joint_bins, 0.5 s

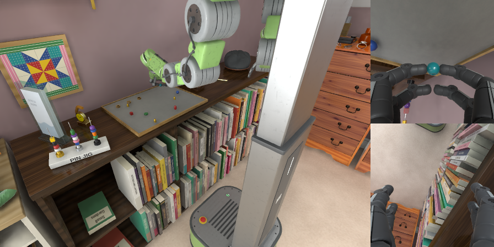R joints 62 -30 81 60 124 143 37, 252 -525 86, 0 0 -100, 91 41 0, 126, tips 18 -74 147, 18 74 147, -18 74 147, -18 -74 147. L joints -14 19 39 38 49 -80 -114, 676 -57 63, 34 -51 -79, 83 56 1, 15, tips 18 17 130, 18 -14 130, -18 -8 129, -18 10 129. Torso joints 773. Base. Camera -303 665 549, 61 -57 -55, -69 -72 -3

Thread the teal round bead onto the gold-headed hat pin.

128 128 128 128 128 128 128 255 128 128 128 128 128 128 128 128 128 128 128 128 169 62 176 174 147 88 144 0 128 128 128 128 129 128 128 130 128 128 126 128 128 128 128 128
